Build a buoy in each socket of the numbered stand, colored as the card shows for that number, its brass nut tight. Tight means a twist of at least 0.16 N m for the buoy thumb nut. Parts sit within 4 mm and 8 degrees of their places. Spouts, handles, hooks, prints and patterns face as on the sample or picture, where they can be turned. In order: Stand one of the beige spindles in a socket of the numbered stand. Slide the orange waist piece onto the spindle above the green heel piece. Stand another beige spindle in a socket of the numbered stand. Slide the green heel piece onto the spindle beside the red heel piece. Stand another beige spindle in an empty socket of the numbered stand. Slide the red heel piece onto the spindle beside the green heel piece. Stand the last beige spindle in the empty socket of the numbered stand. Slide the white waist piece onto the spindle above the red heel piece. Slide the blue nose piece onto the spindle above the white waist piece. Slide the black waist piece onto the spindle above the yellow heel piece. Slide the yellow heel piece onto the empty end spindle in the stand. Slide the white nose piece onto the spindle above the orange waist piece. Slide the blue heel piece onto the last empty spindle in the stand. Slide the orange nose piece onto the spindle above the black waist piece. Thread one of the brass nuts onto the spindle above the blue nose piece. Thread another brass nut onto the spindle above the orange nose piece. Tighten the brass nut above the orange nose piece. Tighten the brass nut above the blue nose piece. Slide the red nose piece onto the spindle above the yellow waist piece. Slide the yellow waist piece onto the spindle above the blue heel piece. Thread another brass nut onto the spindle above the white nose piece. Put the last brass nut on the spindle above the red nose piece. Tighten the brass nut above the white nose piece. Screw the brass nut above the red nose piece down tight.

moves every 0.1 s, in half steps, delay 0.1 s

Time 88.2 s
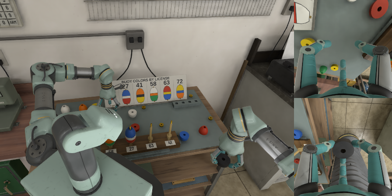C539 R584663357500600500471500404048t500468646i528516646m472516646e605610289 L449684457500600499591500458069t500542646i537479646m463479646e391607420

L414540579502512499500e488544504
L413542578501512502500
L414540577501512502500
L421538572501512502500
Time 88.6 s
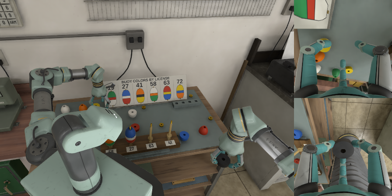C539 R584663357500600500471500404048t500468646i528516646m472516646e605610289 L433692471500600499587500451069t500542646i537479646m463479646e387614420

L436530559503512500500
L452522543
L471512528502506499500
L481506515
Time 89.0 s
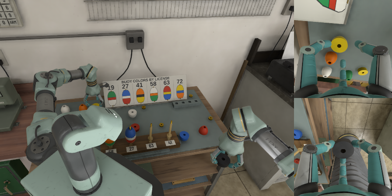C539 R584663357500600500471500404048t500468646i528516646m472516646e605610289 L422698482500600500584500446069t500542646i537479646m463479646e389619421

hold
L497498500
L499496498501500502500
hold
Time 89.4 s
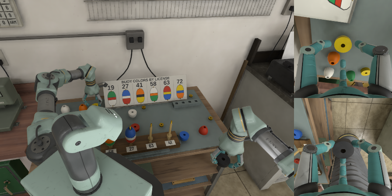C539 R584663357500600500471500404048t500468646i528516646m472516646e605610289 L420699484500600500584500445069t500542646i537479646m463479646e390621422

hold
L500512497
L500526497
L499538496
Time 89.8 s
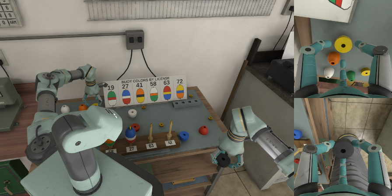C539 R584663357500600500471500404048t500468646i528516646m472516646e605610289 L420701484500600500584500445069t500542646i537479646m463479646e391622422

L500538497
L499532496
L500522497t500496500i496502500m503502500
Lt500489500i490505500m510506500
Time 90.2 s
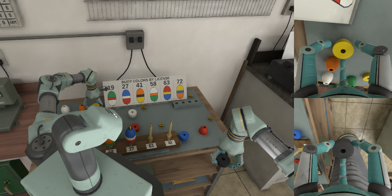C539 R584663357500600500471500404048t500468646i528516646m472516646e605610289 L420707484500600500584500445068t500542646i537479646m463479646e392624423

Lt500492499i489506498m510506498
L500498497500498500500t500499500i498501500m501501500
Lt500498500i497502500m502501500
Lt500483495i481511493m519511493
